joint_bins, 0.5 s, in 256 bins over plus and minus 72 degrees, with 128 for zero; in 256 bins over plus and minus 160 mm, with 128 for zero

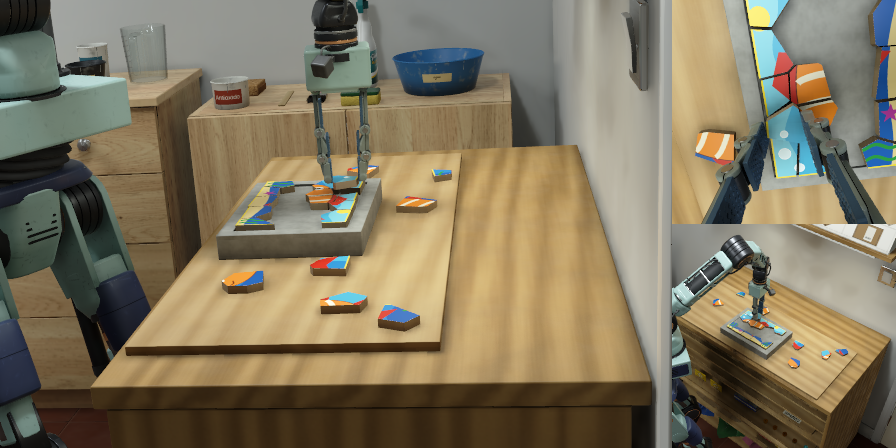R joints 3 49 41 97 -40 49 -73, 496 226 94, -1 0 -100, -79 -62 1, 38. Torso joints 414. Base. Camera 1510 -1038 491, -61 74 -29, 78 62 -7

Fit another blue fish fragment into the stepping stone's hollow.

127 129 128 128 127 128 126 2 128 128 128 128
